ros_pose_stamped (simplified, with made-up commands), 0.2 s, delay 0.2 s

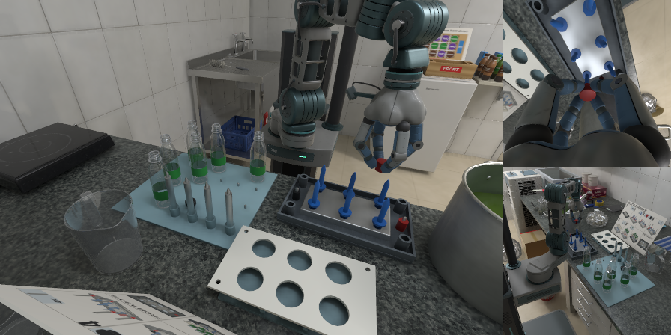R 437 314 202, 4 8 -100, -32 94 7, 23, tips 0 -20 156, 21 0 157, 0 21 157, -20 0 156. Base. Camera 978 228 484, -77 -32 -55, -39 92 1
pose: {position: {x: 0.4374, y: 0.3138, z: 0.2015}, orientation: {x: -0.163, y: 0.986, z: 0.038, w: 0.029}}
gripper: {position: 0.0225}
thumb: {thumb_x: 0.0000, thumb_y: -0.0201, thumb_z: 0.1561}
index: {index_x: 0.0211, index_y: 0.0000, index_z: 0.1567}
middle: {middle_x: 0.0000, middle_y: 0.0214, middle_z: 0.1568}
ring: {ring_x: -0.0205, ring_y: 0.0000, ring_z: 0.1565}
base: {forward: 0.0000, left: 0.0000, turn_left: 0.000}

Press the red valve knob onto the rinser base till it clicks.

pose: {position: {x: 0.4197, y: 0.3938, z: 0.1209}, orientation: {x: -0.146, y: 0.988, z: 0.047, w: 0.032}}
gripper: {position: 0.0080}
thumb: {thumb_x: 0.0000, thumb_y: 0.0000, thumb_z: 0.1451}
index: {index_x: -0.0117, index_y: 0.0000, index_z: 0.1352}
middle: {middle_x: 0.0000, middle_y: -0.0125, middle_z: 0.1339}
ring: {ring_x: 0.0110, ring_y: 0.0000, ring_z: 0.1350}
